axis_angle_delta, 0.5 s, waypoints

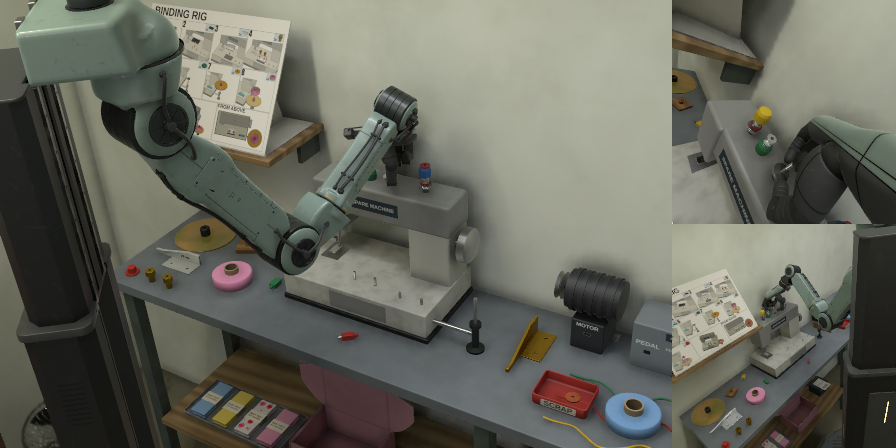R 508 428 295, 1 4 -100, 16 99 4, 17, tips 22 31 129, 23 81 131, 8 52 89, -13 48 80. Base. Camera 288 -1256 1205, 4 86 -52, 99 -10 -9

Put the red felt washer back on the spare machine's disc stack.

position: 1.8 -1.5 5.7; gripper: 1.1; thumb: 0.0 0.3 -0.1; index: 0.1 -0.4 -0.1; middle: 0.0 0.0 -0.1; ring: 0.0 0.1 -0.1
base: 0.0 0.0 0.0
